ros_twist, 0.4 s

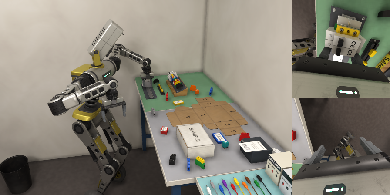R 311 -301 175, 0 0 -100, -67 -74 0, 110. L 210 487 30, 0 1 -100, 87 50 0, 55. Base. Camera 952 -1391 896, -34 83 -44, 93 36 -4

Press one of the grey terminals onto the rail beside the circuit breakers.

right_twist: {linear: {x: 0.000, y: 0.000, z: 0.000}, angular: {x: 0.00, y: 0.00, z: 0.00}}
right_gripper: {position: 0.110}
left_twist: {linear: {x: 0.002, y: 0.001, z: 0.000}, angular: {x: 0.01, y: 0.00, z: -0.02}}
left_gripper: {position: 0.069}
cmd_vel: {linear: {x: 0.000, y: 0.000}, angular: {z: 0.000}}
